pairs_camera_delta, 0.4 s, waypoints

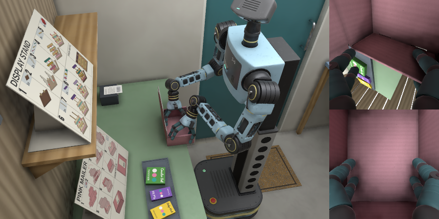R 63 71 1664, 9 95 30, -99 13 -9, 96, tips 19 -56 131, 19 56 131, -19 57 131, -19 -57 131. L 85 151 1521, -38 87 32, 86 21 46, 96, tips 19 56 131, 19 -56 131, -19 -56 131, -19 56 131. Base. Camera 2068, -2 -71 -70

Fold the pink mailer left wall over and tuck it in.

R: position x=+2 y=+8 z=+8 rotation rx=-0.5 ry=+0.0 rz=-0.1 grip=+1 thumb thumb_x=+0 thumb_y=-1 thumb_z=+0 index index_x=+0 index_y=+0 index_z=+0 middle middle_x=+0 middle_y=-13 middle_z=+2 ring ring_x=+0 ring_y=+10 ring_z=+2 | L: position x=+3 y=+11 z=+7 rotation rx=+3.6 ry=+7.2 rz=-5.9 grip=-1 thumb thumb_x=-4 thumb_y=+0 thumb_z=+0 index index_x=+0 index_y=+0 index_z=+0 middle middle_x=+0 middle_y=+0 middle_z=+0 ring ring_x=+0 ring_y=+1 ring_z=+0 | base forward=+0 left=+0 turn_left=+0.0
